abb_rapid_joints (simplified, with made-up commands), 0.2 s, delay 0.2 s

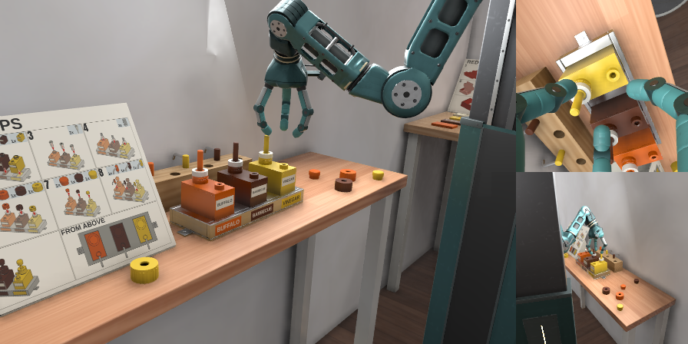R joints 41 13 112 -44 -113 -118, 297 -289 177, 0 -1 -100, 59 81 -1, 54, tips 0 -36 153, 31 18 152, -30 18 152. Torso joints 813. Base. Camera 854 586 397, -47 -83 -30, -87 48 4
MoveAbsJ [41.5,13.2,112.3,-44.3,-112.7,-117.8], v10, fine, tool0;
g_MoveTo 54.5;
Set_thumb [0.0,-35.9,152.6];
Set_index [30.8,17.8,152.3];
Set_middle [-30.4,17.6,152.2];
Set_torso [813.4];
Set_base [0.0,0.0,0.0];

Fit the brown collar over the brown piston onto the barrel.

MoveAbsJ [53.1,4.2,114.5,-42.7,-109.0,-112.8], v300, fine, tool0;
g_MoveTo 54.1;
Set_thumb [0.0,-35.1,152.5];
Set_index [30.9,17.9,152.3];
Set_middle [-30.5,17.7,152.2];
Set_base [0.1,0.0,0.0];
